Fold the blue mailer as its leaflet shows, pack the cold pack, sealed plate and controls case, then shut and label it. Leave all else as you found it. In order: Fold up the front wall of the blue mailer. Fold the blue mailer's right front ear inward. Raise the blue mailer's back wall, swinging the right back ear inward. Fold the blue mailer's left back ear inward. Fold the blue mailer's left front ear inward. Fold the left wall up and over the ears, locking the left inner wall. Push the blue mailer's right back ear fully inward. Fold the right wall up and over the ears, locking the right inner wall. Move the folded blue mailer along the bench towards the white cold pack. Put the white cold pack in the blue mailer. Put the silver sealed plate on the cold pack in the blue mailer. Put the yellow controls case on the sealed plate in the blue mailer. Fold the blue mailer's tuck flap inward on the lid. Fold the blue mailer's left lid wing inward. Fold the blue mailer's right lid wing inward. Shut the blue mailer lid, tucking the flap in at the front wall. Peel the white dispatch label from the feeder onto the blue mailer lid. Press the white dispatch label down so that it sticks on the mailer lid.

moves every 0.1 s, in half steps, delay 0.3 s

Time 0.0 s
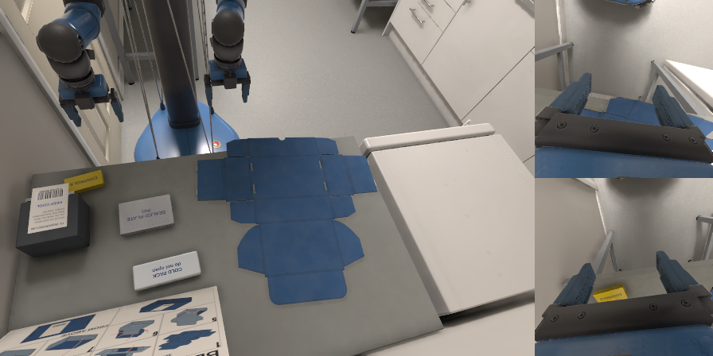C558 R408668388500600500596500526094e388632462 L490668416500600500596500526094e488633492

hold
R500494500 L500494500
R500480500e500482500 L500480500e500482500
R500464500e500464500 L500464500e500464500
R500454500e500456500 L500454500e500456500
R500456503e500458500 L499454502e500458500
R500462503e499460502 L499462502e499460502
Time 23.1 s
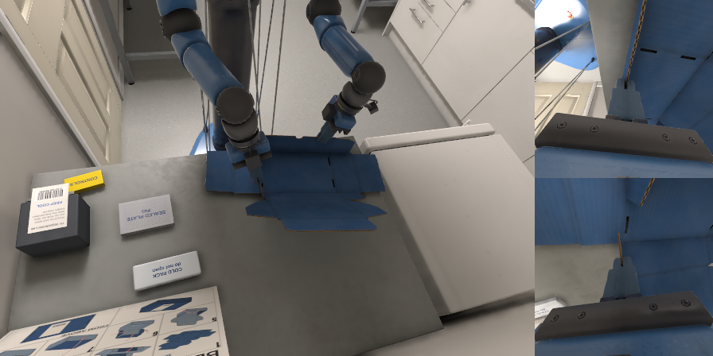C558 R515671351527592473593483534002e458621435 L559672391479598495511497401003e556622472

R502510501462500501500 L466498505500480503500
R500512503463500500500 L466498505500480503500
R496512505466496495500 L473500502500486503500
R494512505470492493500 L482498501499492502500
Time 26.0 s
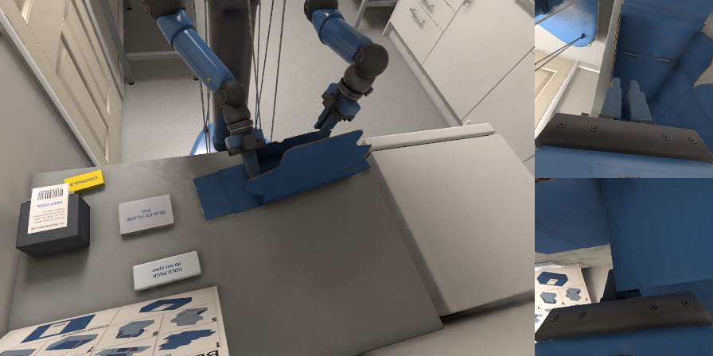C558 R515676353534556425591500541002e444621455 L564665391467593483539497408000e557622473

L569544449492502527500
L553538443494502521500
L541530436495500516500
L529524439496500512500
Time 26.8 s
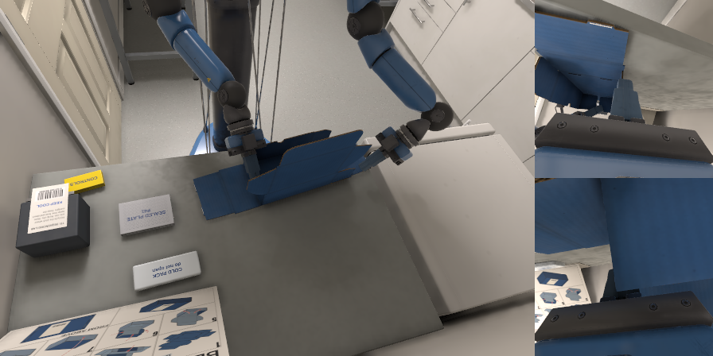C558 R515676353534556425591500541002e444621455 L593679369436572473538500408000e584609442

L452504517493490492500
L464502541488484489500
L465502546485482484500
L459502542484480478500
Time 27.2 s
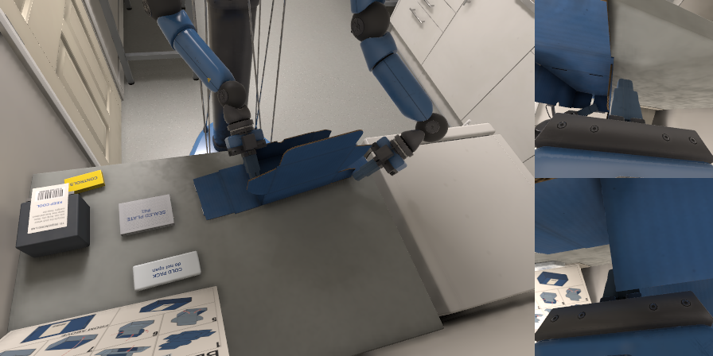C558 R515676353534556425591500541002e444621455 L584680365437572471539498408000e577613446

L451500528485480474500
L444500515487482470500
L443500499488486469500
L445502483491488468500
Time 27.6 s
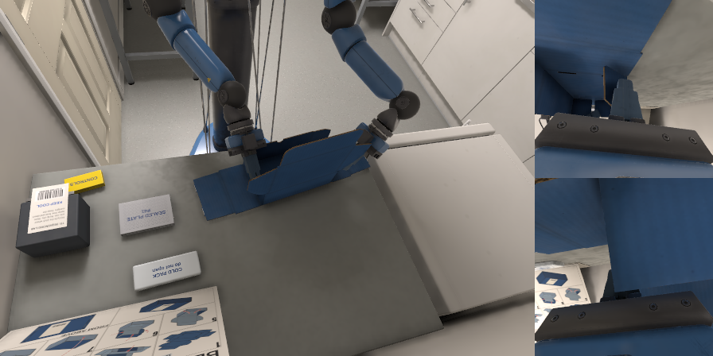C558 R515676353534556425591500541002e444621455 L577680373451576457549484415000e564620464

L454502471493490470500
L465502464493492472500
L475502464494494475500
L484502465496496479500
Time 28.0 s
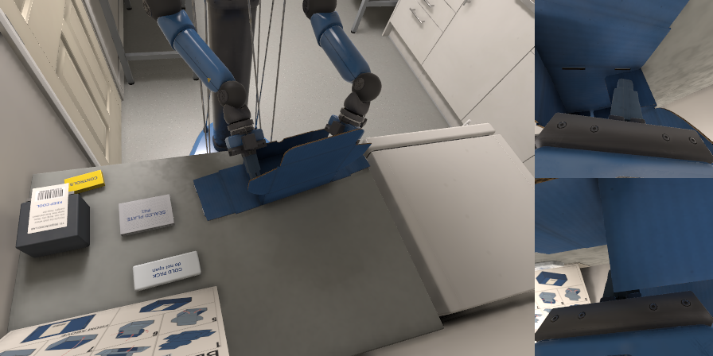C558 R515676353534556425591500541002e444621455 L565680374475580446553465423000e554622480

L492502474498496486500
L497500488
L499504542516506509500
L499504604539516524500
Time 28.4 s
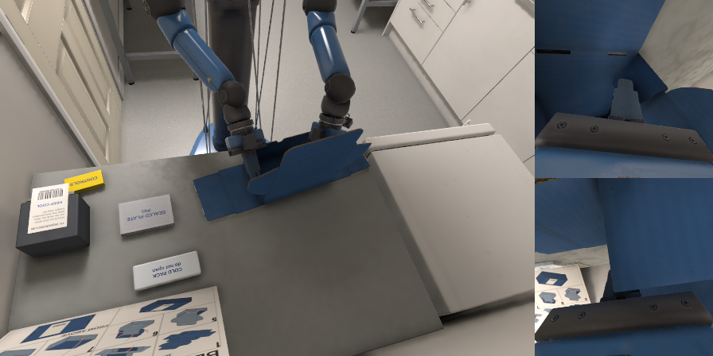C558 R515676353534556425591500541002e444621455 L559680366495581442548451427000e555622479

R494522501503502502500 L531502616545518526500
L577500588536516522500
L601502569525512516500
L599502565520510513500
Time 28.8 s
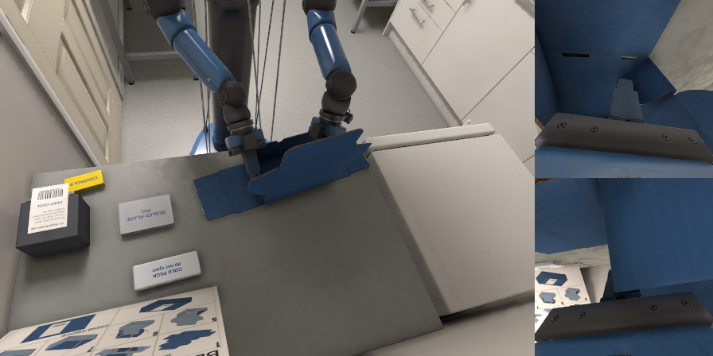C558 R515676353534556425591500541002e444621455 L558680376487587453547464420000e554622482

L570502570517508508500
L532502577514506505500
R493522500 L496504592512504504500
L470506600512504504500
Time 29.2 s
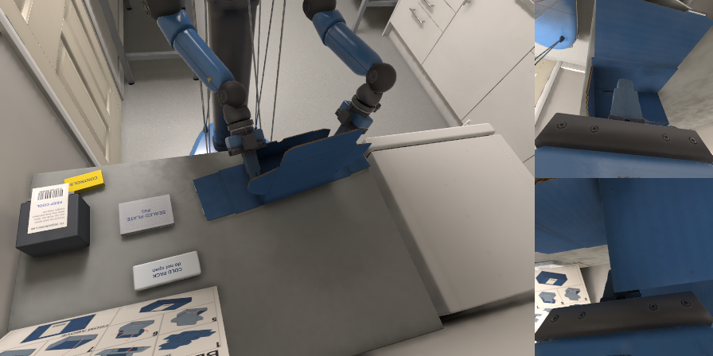C558 R515676353534556424591500541002e444621455 L576680394471592474543488410000e555622479

L462506577508504503500
L462504537506502502500
L454502495
L438502466502502501500
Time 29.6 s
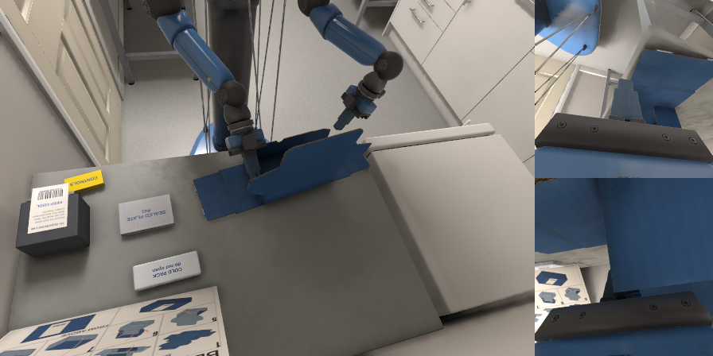C558 R515676353534556424591500541002e444621455 L576681416466593484539498408000e547621489

L454500448
L491498438
L517496435
L522496434
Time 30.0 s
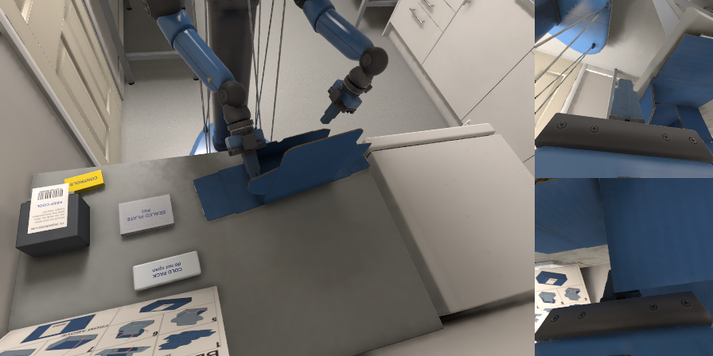C558 R515676353534556424591500541002e444621455 L565681414466593486538500408000e548621491

L511498428
L497498418
L473498422
L450500437
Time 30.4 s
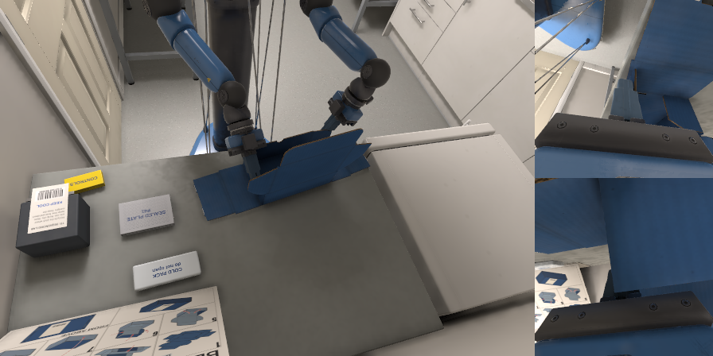C558 R515676353534556424591500541002e444621455 L568680400465593486538500408000e555622479

L439500461
L438500486
L448502503
L462502511
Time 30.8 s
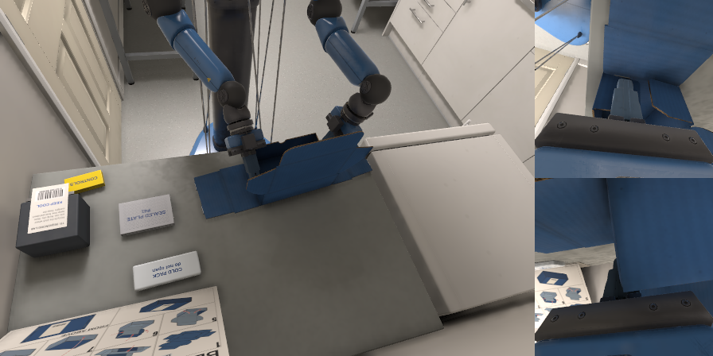C558 R514676353534556424591500541002e444621455 L562680387466593486538500407000e557622471

L478500509
hold
hold
L500502497
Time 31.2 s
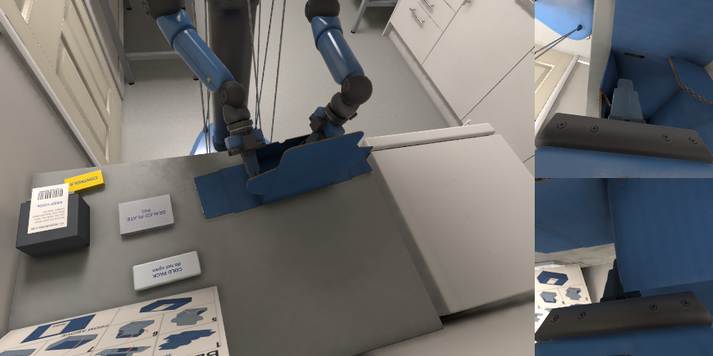C558 R514676353534556424591500541002e444621455 L551680386466593486538500408000e556622473

hold
L510492493497496500500
L542466474492486501500
L570442463488474506500
L586430475490464513500
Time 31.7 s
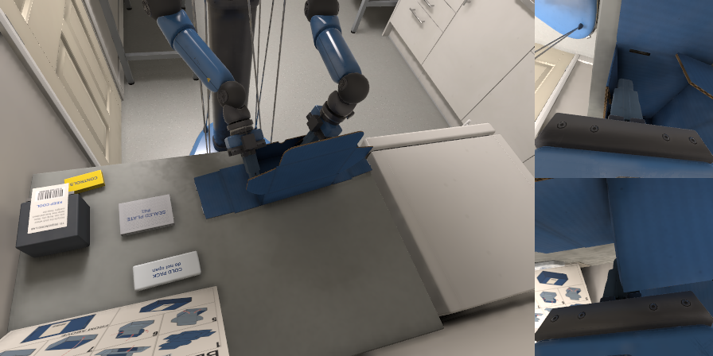C558 R514676353534555424591500541002e444621455 L550680387465593485538500408000e556622474

R497520500 L594438498498458519500
R497516500 L601462519509454524500
R496512502504500501500 L606488529518454529500
R494508501507500498500 L606510535526456532500
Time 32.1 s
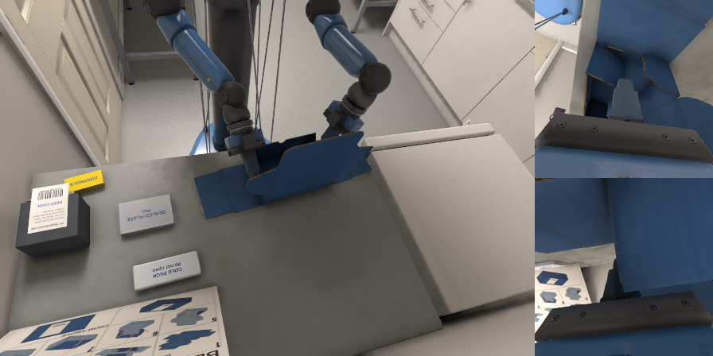C558 R514676353534555424591500541002e444621455 L565667382464589471558497419000e557622473

R493506500509502492500 L606520539530458533500
R490506500508502489500 L602524541533458532500
R490506500508502489500 L596526539533458532500
R490506500507502490500 L576530532532458531500
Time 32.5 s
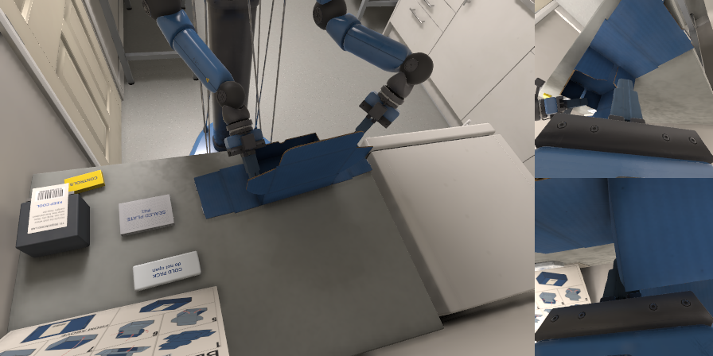C558 R514676353535556425591498542002e444621456 L585665388456585469578519440000e562621469

R493506500507502490500 L554536521533458530500
L527540510534460528500
R496506499 L509544502534462525500
L498550496534462525500
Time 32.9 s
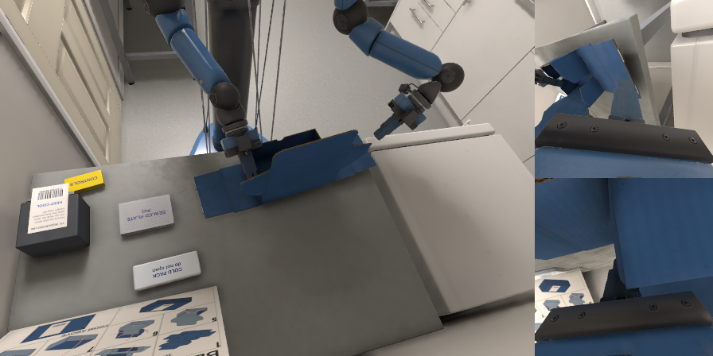C558 R513676353540556427590488541002e444621457 L607671397443578473582553480000e579617461

L494544495532464524500
L495524496519480512500
L498508499506494502500
hold
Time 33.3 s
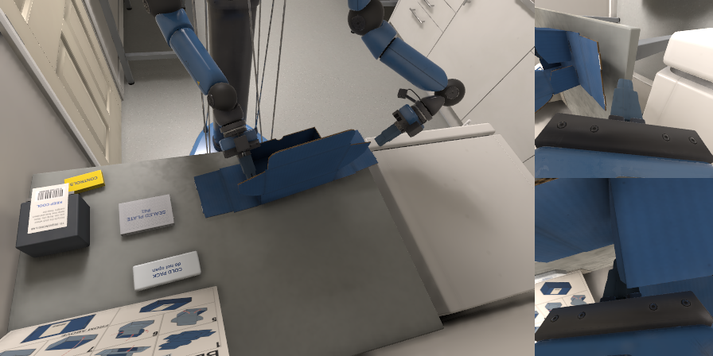C558 R513676353541556428590487541002e444621457 L609680397436572474572568514000e585614457

hold
L459502484
L423498469
R502510501500500507500 L430476473
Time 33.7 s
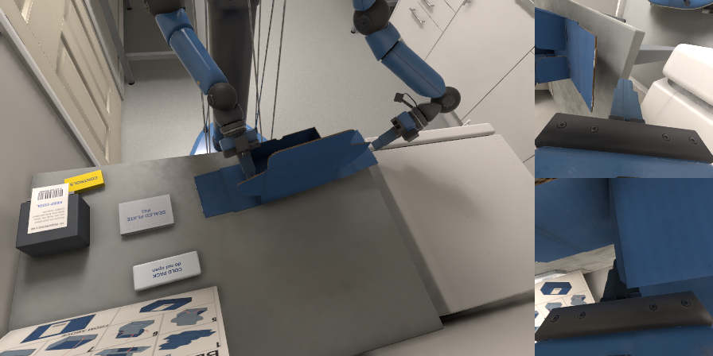C558 R513676353541556428590487541002e444621457 L608683397434571474566571527000e587613456

R503512502498500513500 L458450483499500502530
R505516504497502518500 L470446487496500509500
R508518503497502518500 L472452487491500518540
R503518502499500512500 L465462484490500523540
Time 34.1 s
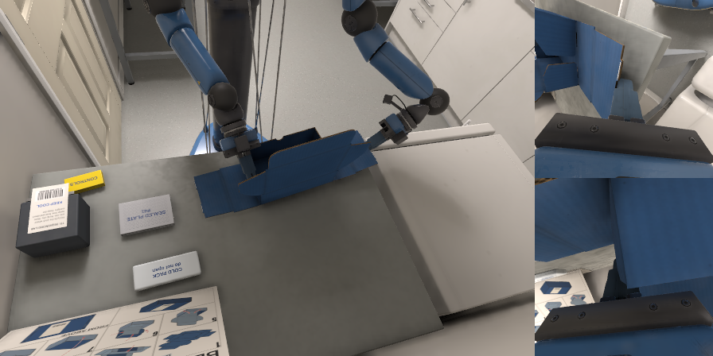C558 R513676353539556427591491541002e444621457 L596680392435571475566570526000e577617459

L453472479493500522540
L433484472495502514540
L421492465499500504535
L416496465
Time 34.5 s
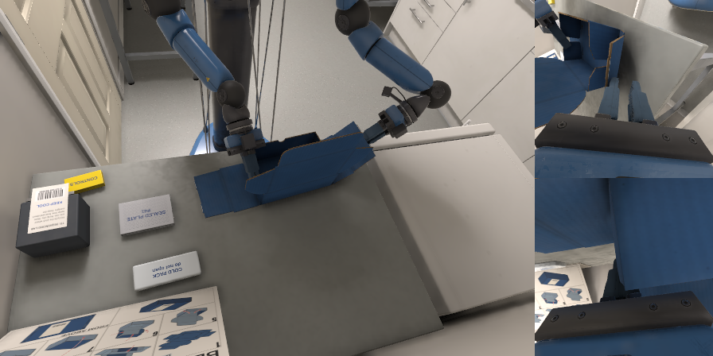C558 R514676353534556425591500541002e444621455 L588670389426561471557579522033e575618460

L420500467500500500500
L427502470
L438502473500500497495
R500518500 L459504482504500488500
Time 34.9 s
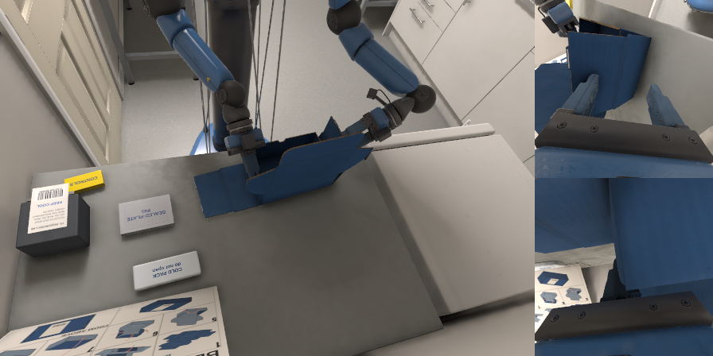C558 R514676353534556425591500541002e444621455 L571668382424558470554582521076e567620462

L482508491511500476500
L492512494513500470500
L495512494512500467500
L499512494510498467492
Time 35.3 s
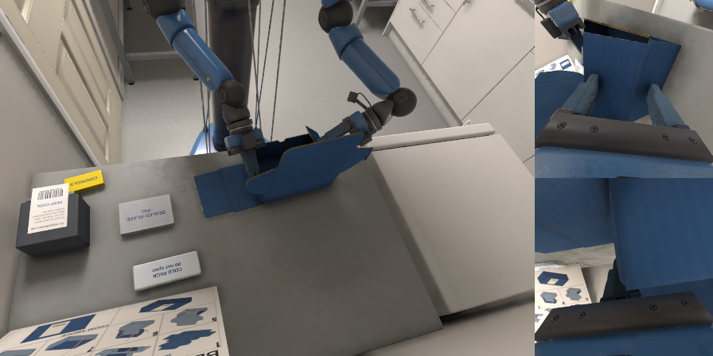C558 R514676353534556425591500541002e444621455 L560668378426561471557579522075e564620463

L500512493506496465500
L500512493505494464500
L500514493504494465494
L502516494502494467500
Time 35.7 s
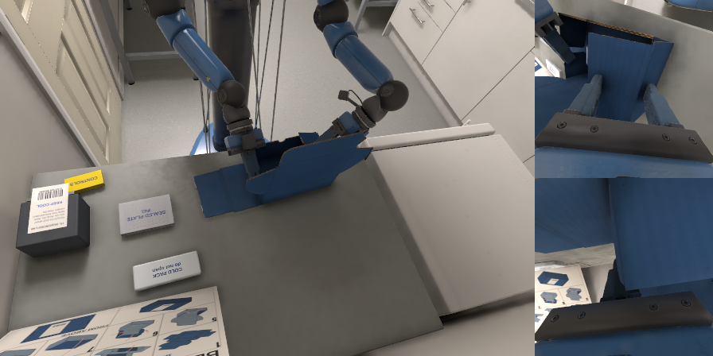C558 R514676353534556425591500541002e444621455 L559671378446581477576558529063e560621465

L500518493501496468500
L503520492498496469500
L503520492497496470495
L503520492495496474500
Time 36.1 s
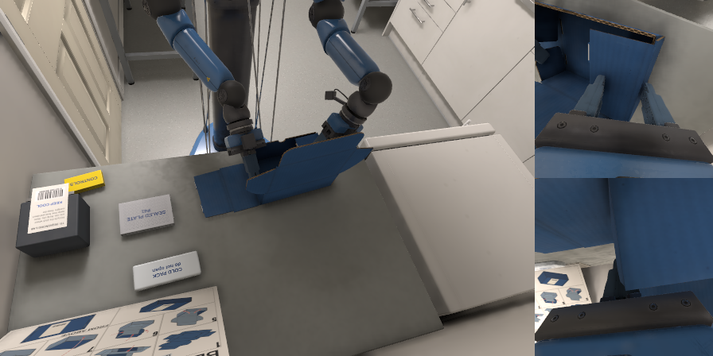C558 R514676353534556425591500541002e444621455 L559673377468592478586538534057e558621467

L503522492492498477500
L503524492491498478500
L503526492491498478492
L509530492488498476500
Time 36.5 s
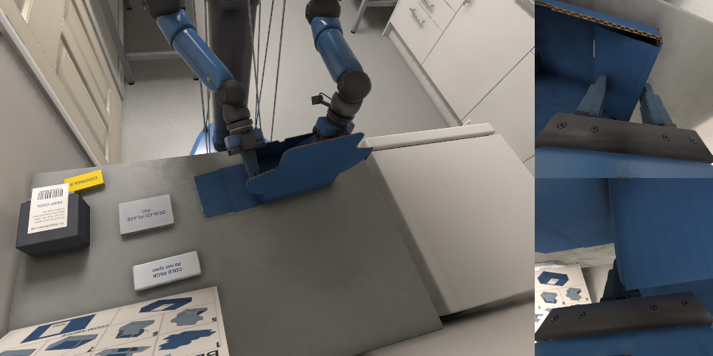C558 R514676353534556425591500541002e444621455 L560677376493596475592516536052e555622470

L507536490482498477490
L509532492480498483500
L506526492480500490490
L511516496486500499462
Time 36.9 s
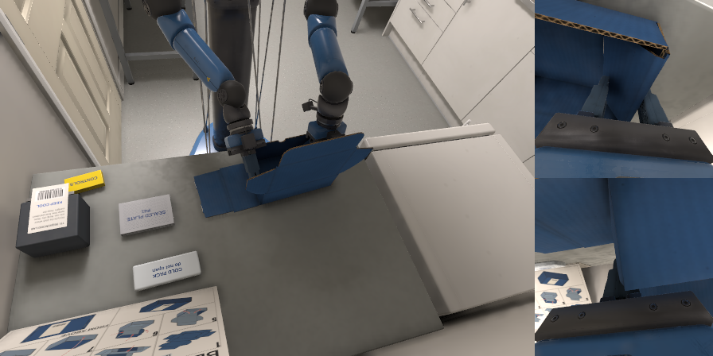C558 R514676353534556424591500541002e444621455 L561681375508594468593504536045e555622473

L510514500492498507500
L513514500496498512500
L513514500498498513500
L510514500502498497500
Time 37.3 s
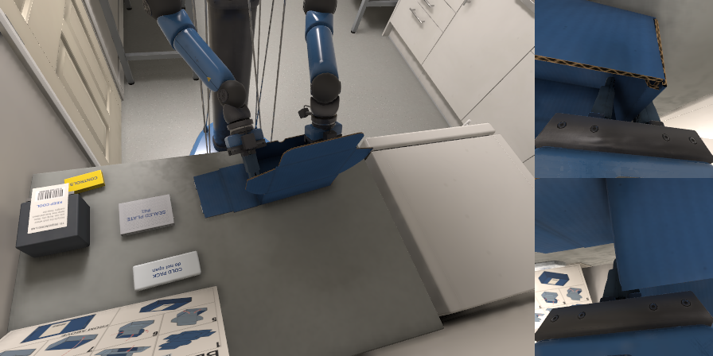C558 R514676353533556424592500540002e444621455 L564683374515588455593502536027e554622479

L508516499508498483500
L506516499503498500500
L506514499497498518500
L506516499503498500500
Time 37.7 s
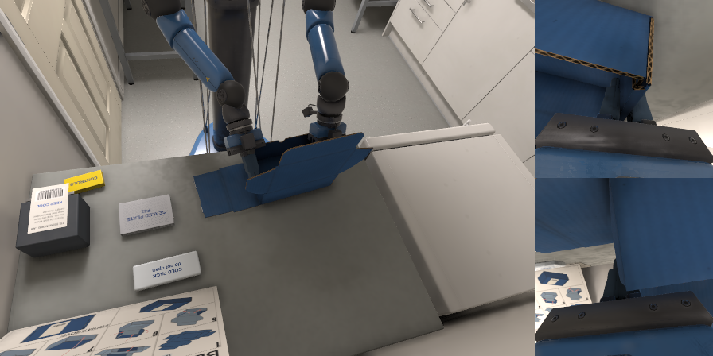C558 R514676353534556424591500541002e444621455 L565683375513588454593505536016e554622480

L506514499509498482500
L503514500504500501500
L501514498495500524500
L501514498501498506500
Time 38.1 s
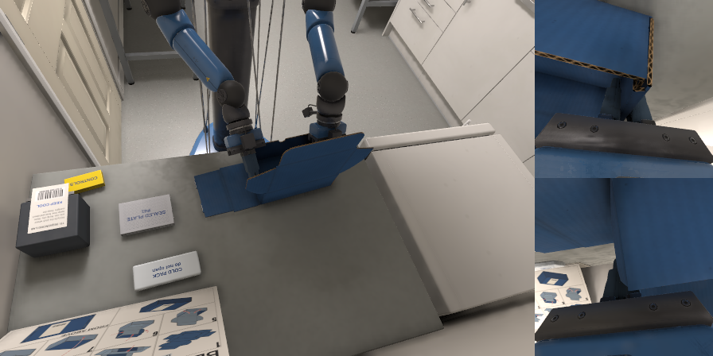C558 R514676354534556424591500541002e444621455 L565684375515588454593503536015e554622480

L503514500509498484500
L501514498505498496500
L500512497498498516500
L500512497500498507500
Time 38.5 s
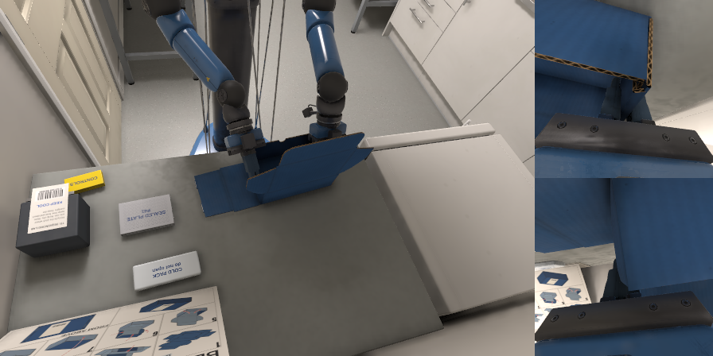C558 R514676354534556425591500541002e444621455 L566684375514588454593504536014e554622481

L500512497505498496500
hold
L500510497503498500500
hold
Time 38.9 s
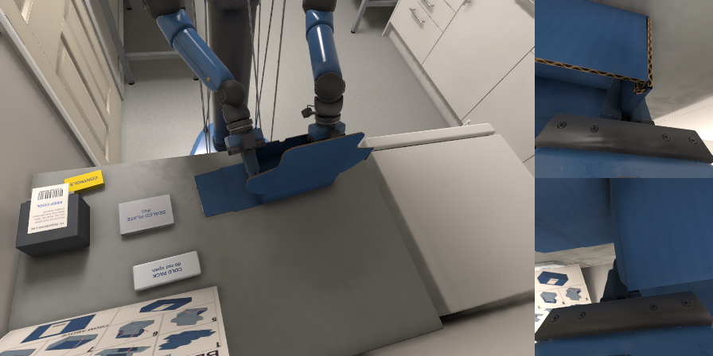C558 R514676354534556425591500541002e444621455 L566684375516588455593501536013e554622480

hold
L500520493496498499500
L502528491488498496500
R498510499 L502536491486498495500
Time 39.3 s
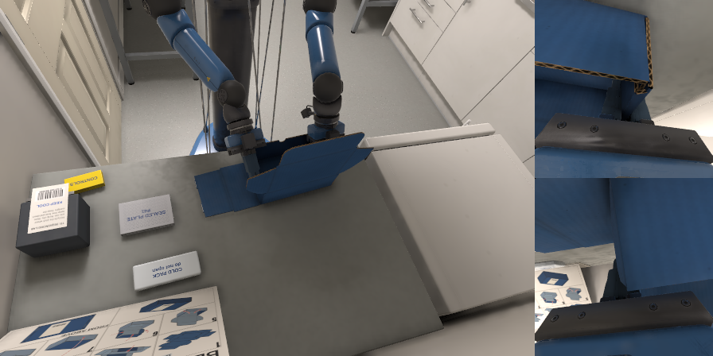C558 R514676354534556424591500541002e444621455 L566684375517588455593500536013e554622480

R498502499 L502544494491498496510
L501542496496496499504
R500502497503500502512
L501536498
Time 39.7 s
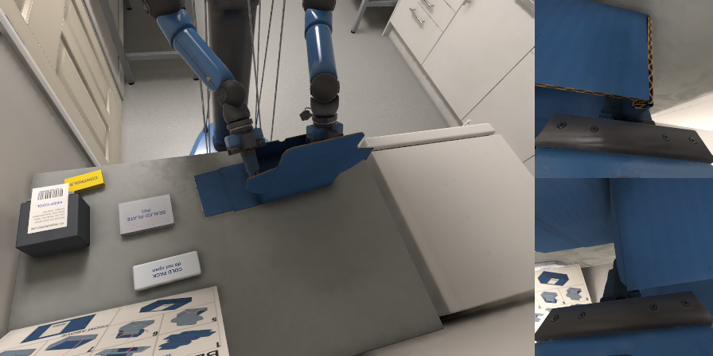C558 R514676354534556424591500541002e444621455 L566685374520583448594499535014e554622483

hold
hold
R498500499 L502530497495496496482
R490480513 L502524497498496496500
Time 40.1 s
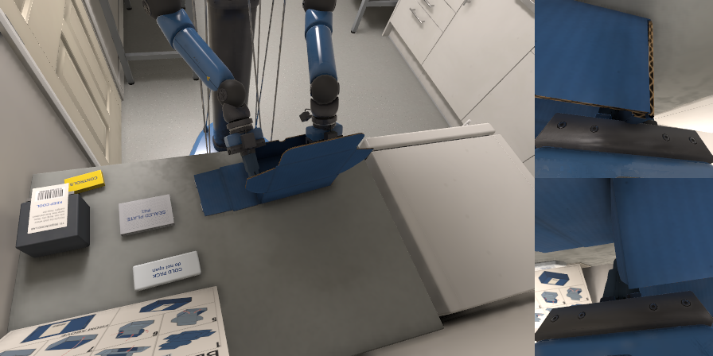C558 R514676354533557425591500541014e444621455 L566686374518584449594501535018e554622482

R480460527503500500486 L502516497500496497500
R473468522507498500500 L501510498500496500500
R468486506512498501500 L501504498500496500500
R455502486520496500500
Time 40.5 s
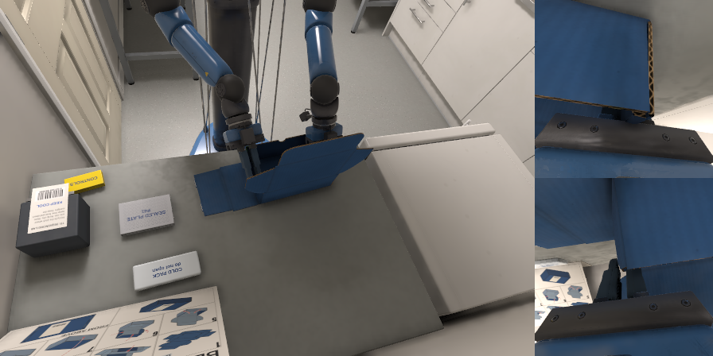C558 R511671358533558425591500541014e440621459 L566686374519585450594500535013e554622482

R443510472528494499500
R446512465530492500500
R460516463527492500500
R481524453526494502500
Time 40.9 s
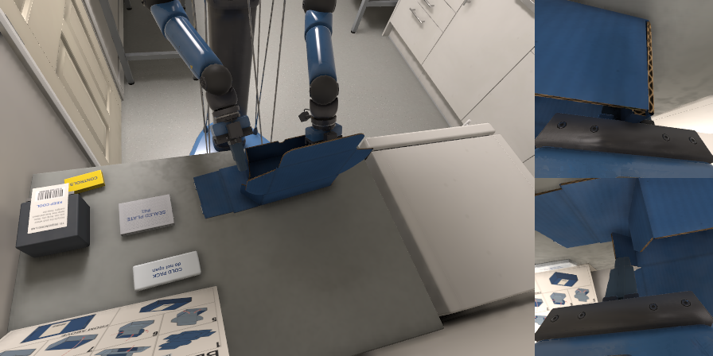C558 R502670356536568436590494543000e443620463 L566686374519585451593500536013e554622482

R506534439525496506500
R529530454521498506500
R552516504510500503500
R561504546
